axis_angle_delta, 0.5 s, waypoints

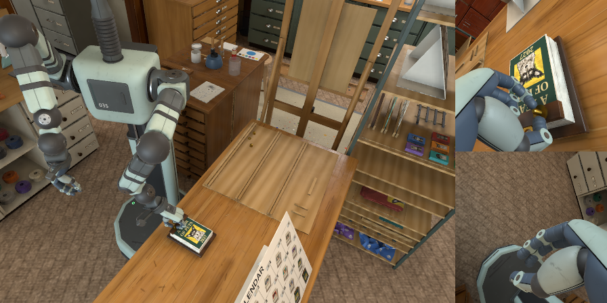R 405 -44 263, 0 51 -86, 1 -86 -51, 14, tips 12 25 105, 20 52 105, 6 52 105, -8 34 55. L 361 260 50, 1 -1 -100, 6 -100 1, 6, tips 15 -25 91, 16 -49 92, 6 -38 53, -8 -36 47. Base. Camera 917 500 1048, -70 -7 -71, -15 99 4

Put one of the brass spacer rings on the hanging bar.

right position: 0.0 0.1 0.1; rotation: 0.94 0.07 0.35 0.3; gripper: 1.6; thumb: 0.0 0.0 -0.1; middle: 0.0 0.0 0.0; ring: 0.0 0.0 0.0
left position: 0.0 0.0 0.0; rotation: 0.68 0.46 0.57 0.5; gripper: 0.7; thumb: 0.0 0.1 0.0; index: 0.0 -0.1 0.0; middle: 0.0 0.0 0.0; ring: 0.0 0.2 0.2
base: 0.0 0.0 -0.1
